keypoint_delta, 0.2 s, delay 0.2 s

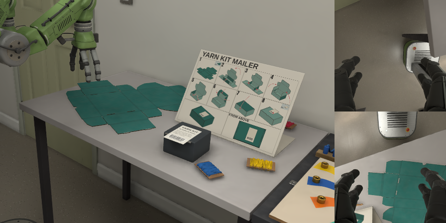R -271 431 1317, 0 100 1, -57 0 82, 122, tips 18 -69 147, 18 69 147, -18 69 147, -18 -69 147. L -672 504 1677, 0 100 0, 53 0 -85, 121, tips 18 69 147, 18 -68 147, -18 -68 147, -18 68 147. Base. Camera 642, 2 40 92, 100 -5 0

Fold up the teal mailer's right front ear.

R538532515484502532523496487t500513500i500482500m500482500r500518500 L571513512445503518574496500t500487500i500519500m500519500r500481500 B500500500
